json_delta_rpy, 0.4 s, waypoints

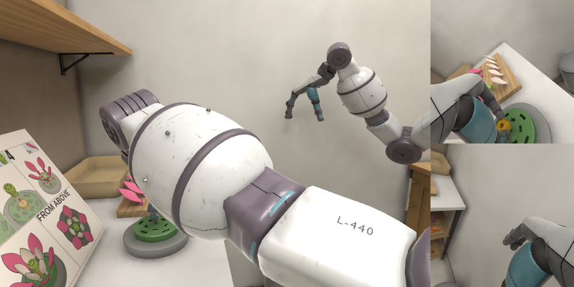R 684 -113 1022, 0 0 -100, 100 0 0, 119, tips 21 -14 152, 30 130 154, 6 130 155. L 625 597 880, 7 4 -100, -81 59 -4, 8, tips 22 -40 153, 23 -81 154, 8 -56 79. Base. Camera 110 858 1151, 74 -64 -21, -66 -75 -2

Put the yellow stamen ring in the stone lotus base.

{"right": {"position": {"x": 0.1, "y": 0.0, "z": 0.0}, "rotation": {"roll": -0.2, "pitch": 0.0, "yaw": 0.0}, "thumb": {"thumb_x": -0.1, "thumb_y": 0.0, "thumb_z": 0.0}}, "left": {"position": {"x": -0.7, "y": 0.0, "z": -10.6}, "grip": 0.00, "thumb": {"thumb_x": 2.0, "thumb_y": -14.9, "thumb_z": -4.4}, "index": {"index_x": 1.9, "index_y": 14.7, "index_z": -4.2}, "middle": {"middle_x": 0.0, "middle_y": -0.1, "middle_z": 0.0}}, "base": {"forward": 0.1, "left": -0.1, "turn_left": 0.0}}
